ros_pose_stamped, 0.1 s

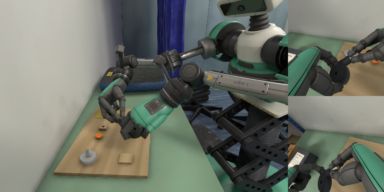R 680 150 143, -24 82 -51, 95 11 -28, 0, tips 14 38 124, 24 51 126, 6 55 126, -10 43 56, -22 42 51. L 641 193 118, 22 -44 -87, -90 -44 0, 35, tips 11 -20 124, 22 -71 125, 6 -70 125, -10 -43 56, -22 -42 51. Camera 707 638 412, -20 -90 -39, -98 22 -2
right_pose: {position: {x: 0.6799, y: 0.1499, z: 0.1434}, orientation: {x: -0.629, y: -0.601, z: -0.226, w: 0.438}}
right_gripper: {position: 0.0001}
right_thumb: {thumb_x: 0.0139, thumb_y: 0.0378, thumb_z: 0.1241}
right_index: {index_x: 0.0242, index_y: 0.0505, index_z: 0.1258}
right_middle: {middle_x: 0.0060, middle_y: 0.0552, middle_z: 0.1255}
right_ring: {ring_x: -0.0105, ring_y: 0.0429, ring_z: 0.0563}
right_little: {little_x: -0.0220, little_y: 0.0419, little_z: 0.0511}
left_pose: {position: {x: 0.6411, y: 0.1928, z: 0.1182}, orientation: {x: 0.821, y: -0.512, z: 0.215, w: 0.135}}
left_gripper: {position: 0.0355}
left_thumb: {thumb_x: 0.0109, thumb_y: -0.0201, thumb_z: 0.1239}
left_index: {index_x: 0.0216, index_y: -0.0709, index_z: 0.1253}
left_middle: {middle_x: 0.0059, middle_y: -0.0702, middle_z: 0.1252}
left_ring: {ring_x: -0.0100, ring_y: -0.0427, ring_z: 0.0555}
left_little: {little_x: -0.0218, little_y: -0.0415, little_z: 0.0508}

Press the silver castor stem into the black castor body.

right_pose: {position: {x: 0.6689, y: 0.1701, z: 0.1319}, orientation: {x: -0.627, y: -0.603, z: -0.222, w: 0.441}}
right_gripper: {position: 0.0003}
right_thumb: {thumb_x: 0.0160, thumb_y: 0.0503, thumb_z: 0.1202}
right_index: {index_x: 0.0222, index_y: 0.0435, index_z: 0.1228}
right_middle: {middle_x: 0.0063, middle_y: 0.0486, middle_z: 0.1223}
right_ring: {ring_x: -0.0107, ring_y: 0.0431, ring_z: 0.0561}
right_little: {little_x: -0.0216, little_y: 0.0419, little_z: 0.0509}
left_pose: {position: {x: 0.6424, y: 0.1845, z: 0.1244}, orientation: {x: 0.814, y: -0.519, z: 0.222, w: 0.137}}
left_gripper: {position: 0.0202}
left_thumb: {thumb_x: 0.0173, thumb_y: -0.0490, thumb_z: 0.1159}
left_index: {index_x: 0.0220, index_y: -0.0569, index_z: 0.1213}
left_middle: {middle_x: 0.0059, middle_y: -0.0572, middle_z: 0.1203}
left_ring: {ring_x: -0.0105, ring_y: -0.0426, ring_z: 0.0560}
left_little: {little_x: -0.0214, little_y: -0.0415, little_z: 0.0508}
